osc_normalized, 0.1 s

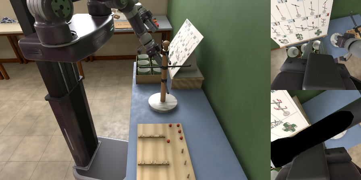R 377 243 203, 57 -9 -82, -12 -99 2, 12. L 307 432 352, 68 -18 -71, -25 -97 1, 26. Base. Camera 446 -699 686, -20 79 -58, 97 22 -4

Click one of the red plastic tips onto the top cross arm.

[0.000, 0.000, 0.017, 0.000, 0.000, 0.000, 1.00, 0.000, 0.000, 0.000, 0.000, 0.000, 0.000, 0.45, 0.000, 0.000, 0.000]
